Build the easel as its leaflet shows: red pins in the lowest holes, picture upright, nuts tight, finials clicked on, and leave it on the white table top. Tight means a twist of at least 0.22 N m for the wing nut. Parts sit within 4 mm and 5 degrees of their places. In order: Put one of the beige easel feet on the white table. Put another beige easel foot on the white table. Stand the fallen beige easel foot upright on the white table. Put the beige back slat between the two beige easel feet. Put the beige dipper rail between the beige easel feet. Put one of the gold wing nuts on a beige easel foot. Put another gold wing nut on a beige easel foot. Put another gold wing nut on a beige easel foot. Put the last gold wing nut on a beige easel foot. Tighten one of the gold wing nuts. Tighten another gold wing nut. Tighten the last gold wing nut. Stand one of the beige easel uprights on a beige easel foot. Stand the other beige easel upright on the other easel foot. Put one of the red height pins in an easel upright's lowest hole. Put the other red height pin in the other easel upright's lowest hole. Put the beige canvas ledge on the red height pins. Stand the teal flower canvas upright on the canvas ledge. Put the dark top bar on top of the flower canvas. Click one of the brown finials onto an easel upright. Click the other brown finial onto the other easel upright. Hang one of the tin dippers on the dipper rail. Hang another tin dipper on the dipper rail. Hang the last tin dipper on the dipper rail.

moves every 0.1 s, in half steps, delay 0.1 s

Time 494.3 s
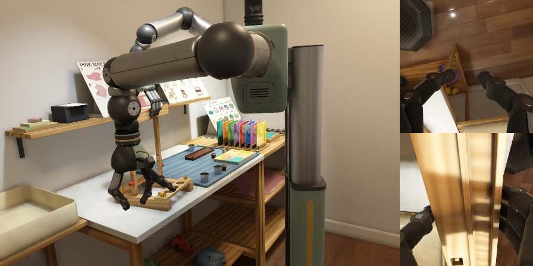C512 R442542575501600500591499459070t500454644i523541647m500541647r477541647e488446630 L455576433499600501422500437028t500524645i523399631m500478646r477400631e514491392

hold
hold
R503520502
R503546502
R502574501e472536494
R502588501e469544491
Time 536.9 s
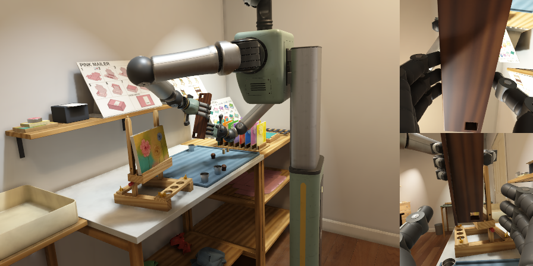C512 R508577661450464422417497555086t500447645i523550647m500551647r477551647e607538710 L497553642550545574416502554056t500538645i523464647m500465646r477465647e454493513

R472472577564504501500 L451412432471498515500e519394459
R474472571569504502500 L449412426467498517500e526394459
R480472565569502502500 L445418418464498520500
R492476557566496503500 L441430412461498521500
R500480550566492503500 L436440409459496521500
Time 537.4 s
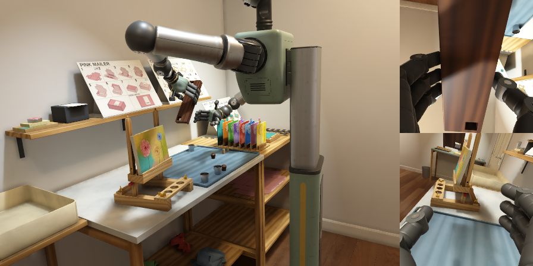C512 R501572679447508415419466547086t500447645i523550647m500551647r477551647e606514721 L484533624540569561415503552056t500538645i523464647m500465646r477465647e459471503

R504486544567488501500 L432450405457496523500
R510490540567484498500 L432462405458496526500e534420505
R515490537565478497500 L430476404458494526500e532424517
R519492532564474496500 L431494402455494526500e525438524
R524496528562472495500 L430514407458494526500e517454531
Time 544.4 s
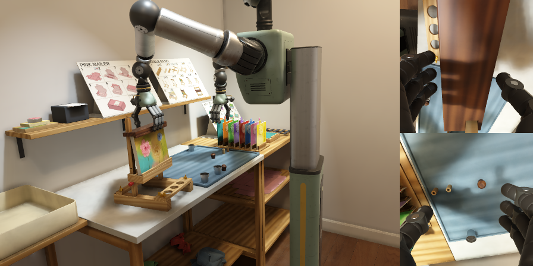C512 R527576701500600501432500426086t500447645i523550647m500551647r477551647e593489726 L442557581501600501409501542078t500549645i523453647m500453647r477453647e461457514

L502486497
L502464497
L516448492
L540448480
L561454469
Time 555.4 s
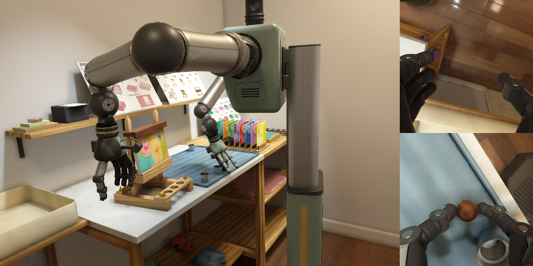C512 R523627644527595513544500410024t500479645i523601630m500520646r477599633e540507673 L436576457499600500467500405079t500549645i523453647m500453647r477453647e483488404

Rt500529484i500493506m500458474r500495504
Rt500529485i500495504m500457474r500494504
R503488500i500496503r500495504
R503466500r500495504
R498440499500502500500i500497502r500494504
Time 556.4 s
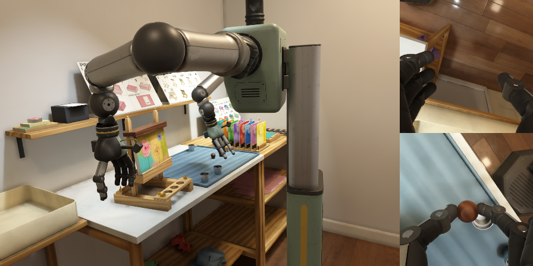C512 R519601640526596511537501407021t500481644i523588640m500519646r477588640e542492675 L436576457499600500467500405079t500549645i523453647m500453647r477453647e483489404

R459394458499520502500i500497502r500496502e457404477 Le499492502
R460392460500520500500i500496502r500494503e464404475
R460392460499520502500i500496502e473408472
R460392460499520502500i500498501r500495502e480408467
R457396457499520502500i500497501r500496502e480408460
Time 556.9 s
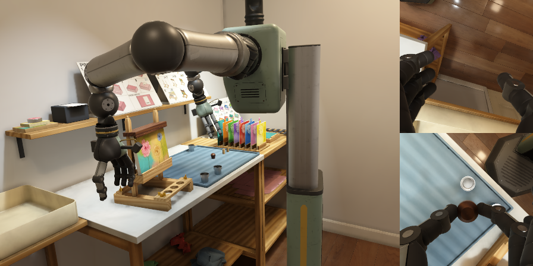C512 R507572628526596506519501402021t500481644i523583643m500519646r477582643e535466668 L436576457499600500467500405079t500549645i523453647m500453647r477453647e483487404

R454398452499520502500e482422461
R447404447499524502500e478426453
R442412443499526502500i500497501r500499500e473430447
R438414440499528502500e469444449
R439418438499528502500e470450447
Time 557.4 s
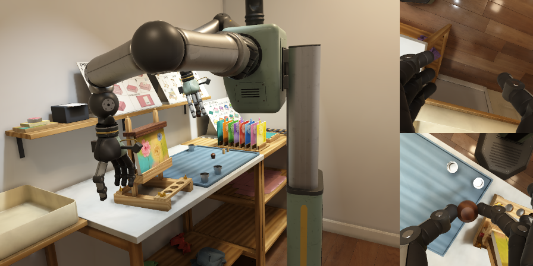C512 R494547616525597501500501400021t500481644i523579644m500519646r477578645e530449658 L436576457499600500467500405079t500549645i523453647m500453647r477453647e483488404

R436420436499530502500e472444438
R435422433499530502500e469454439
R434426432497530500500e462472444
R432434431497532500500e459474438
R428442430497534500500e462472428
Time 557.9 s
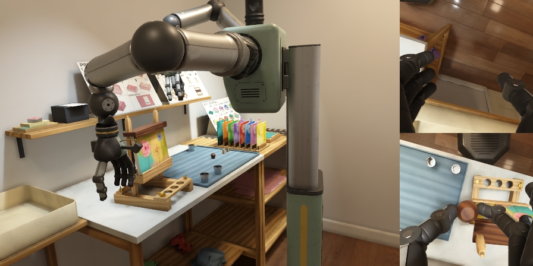C512 R474524595523597492469500405021t500481644i523578645m500519646r477578645e520435638 L436576457499600500467500405079t500549645i523453647m500453647r477453647e483487404

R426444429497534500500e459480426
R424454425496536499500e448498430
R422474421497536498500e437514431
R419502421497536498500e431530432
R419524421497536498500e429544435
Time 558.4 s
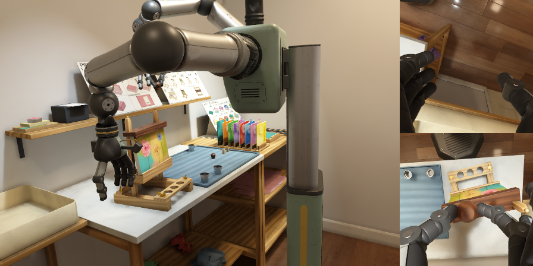C512 R452513573521596483439499420020t500481644i523578645m500519646r477578645e505435619 L436576457499600500467500405079t500549645i523453647m500453647r477453647e483487404

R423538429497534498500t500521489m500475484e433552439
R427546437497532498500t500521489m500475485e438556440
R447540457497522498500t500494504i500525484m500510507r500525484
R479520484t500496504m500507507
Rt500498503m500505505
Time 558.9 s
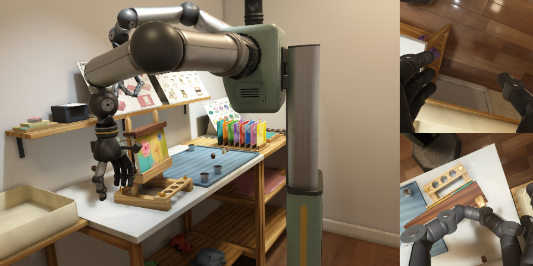C512 R434523557519595476421501439000t500490642i523584642m500503641r477584642e493445606 L436576457499600500467500405079t500549645i523453647m500453647r477453647e483487404

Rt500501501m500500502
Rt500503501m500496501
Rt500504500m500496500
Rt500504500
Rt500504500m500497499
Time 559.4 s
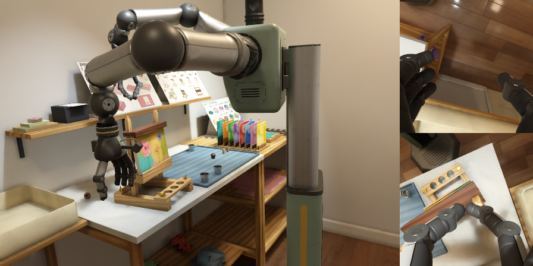C512 R434523557518595476421500439000t500490645i523602629m500506647r477603629e492446606 L436576457499600500467500405079t500549645i523453647m500453647r477453647e483487404

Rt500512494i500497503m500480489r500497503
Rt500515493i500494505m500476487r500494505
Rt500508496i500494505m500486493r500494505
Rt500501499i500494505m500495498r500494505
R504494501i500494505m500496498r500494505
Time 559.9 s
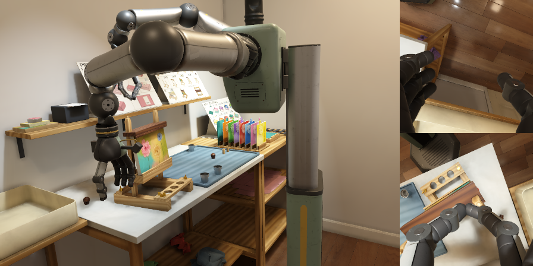C512 R433523557519595476421500439000t500492645i523597634m500504646r477597634e492446606 L436576457499600500467500405079t500549645i523453647m500453647r477453647e483487404

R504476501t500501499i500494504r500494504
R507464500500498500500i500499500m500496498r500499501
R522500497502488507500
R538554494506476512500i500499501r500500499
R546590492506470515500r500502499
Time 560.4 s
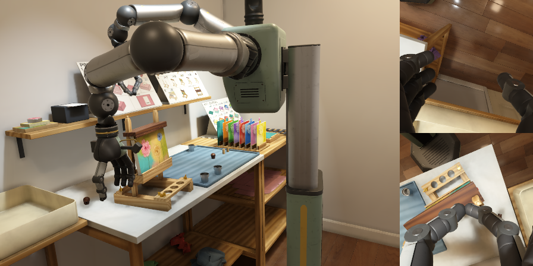C512 R436522556517596478425498434000t500490645i523593636m500505646r477594636e494445609 L436576457499600500467500405079t500549645i523453647m500453647r477453647e483487404

R546606492506470515500i500497502e489534534
R547612491506468515500i500500499e485534519
R548612489507468513500i500501499e481536508
R550614488509468514500i500501500e477540497
R548612489510468513500e475542486
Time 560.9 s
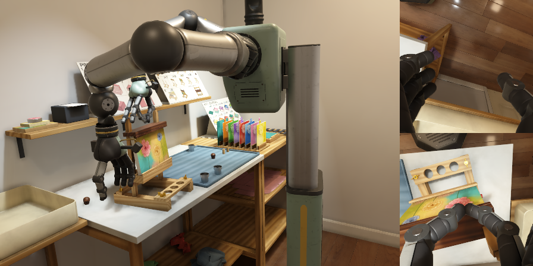C512 R448552554509599489448495415000t500490645i523592638m500505646r477593637e490454615 L436576457499600500467500405079t500549645i523453647m500453647r477453647e483487404

R547608491509468512500i500499501e474544478
R543598493508472509500i500503497e475542473
R538584494508476509500i500504497e477538470
R531566496507480508500t500502499e482534474
R522546497504486505500e489524479
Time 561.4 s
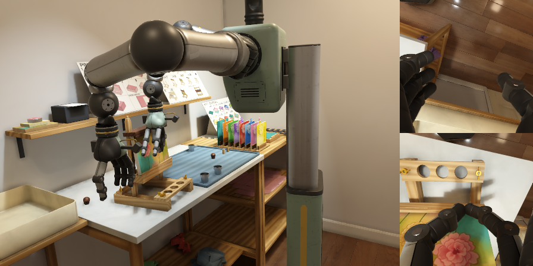C512 R459579551501600499473499404000t500490645i523593637m500505646r477594637e484465608 L436576457499600500467500405079t500549645i523453647m500453647r477453647e483487404

R517530498503490502500
R509512502
hold
hold
hold
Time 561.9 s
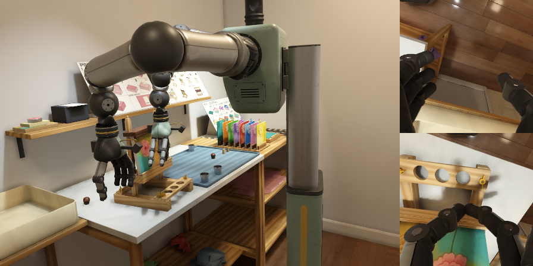C512 R461584551500600501479501402000t500490644i523596635m500504646r477594637e483466606 L436576457499600500467500405079t500549645i523453647m500453647r477453647e483488404

Rm500497499
Rt500501499
hold
Rm500497498
R503500502t500502499
hold
Rm500497499
R505498504r500503498
R510502523500490500500t500496500i500502498m500504500r500504497
R519506547500480500500t500486501i500504496m500516501r500506495
R529512575499470502500t500480501i500507494m500524501
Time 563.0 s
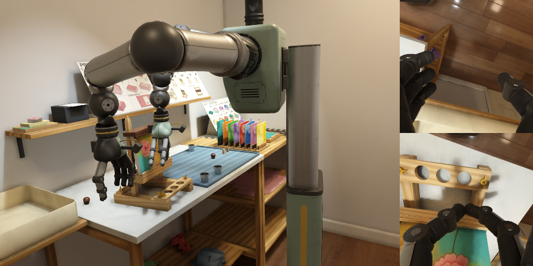C512 R462585554500600501484501401001t500488644i523596635m500507646r477596635e484466610 L436576457499600500467500405079t500549645i523453647m500453647r477453647e483488404

R536516598499460502500t500483500i500509493r500504497e525486567
R539518613500454500500i500507494r500504496e532492580
R541518614500450500500i500503497r500504496e540524609
R544520617500450500500t500498500i500501499e555558632
R545520620501450498500e571568635
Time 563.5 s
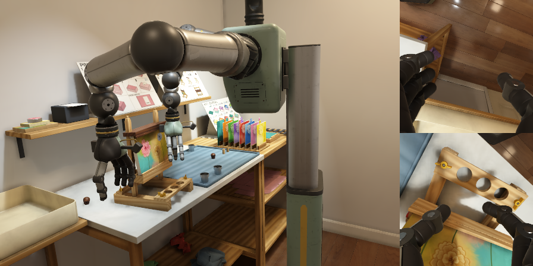C512 R470589578499600500519500402041t500470645i523602629m500529647r477601631e491466630 L436576457499600500467500405079t500549645i523453647m500453647r477453647e483487404

R545520620501448498500m500499499e587572624
R543520618500448500500t500501500e601562612
R543520616500450500500m500499500e607556594
R543520616502450501500e612552578
R543520618502448501500e613536563
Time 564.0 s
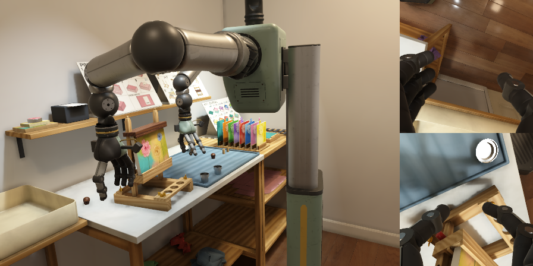C512 R482596614500600500566500424041t500470645i523603629m500528647r477602629e523486667 L436576457499600500467500405079t500549645i523453647m500453647r477453647e483488404

R543520618500448500500e614530552
R543518616500450500500
R543520616502450501500e599518528
R538520615502448501500e589520518 Le495498504
R541520614500448500500e576514510
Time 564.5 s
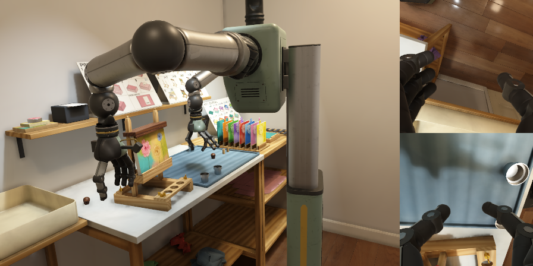C512 R494601646499600500593501463040t500470645i523603629m500528647r477602629e552492677 L436576457499600500467500405079t500549645i523453647m500453647r477453647e483488404

R543520616500448500500e569508505
R540518616502450501500e557514501
R541520617502450501500
R541520614500450500500
R539520608500450500500
